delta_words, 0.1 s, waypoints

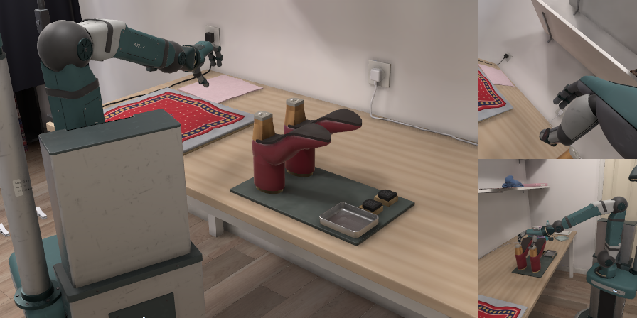R -97 538 1677, 26 82 51, 37 -57 73, 54, tips 15 12 124, 21 81 125, 4 82 125. Base. Camera 852, -2 43 90, 100 4 0

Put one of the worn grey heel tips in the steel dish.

R right 23 down 7 near 15 tipnear 5 cw 3 tipleft 2 close 1t500500499i500500500m500500500 B500500500
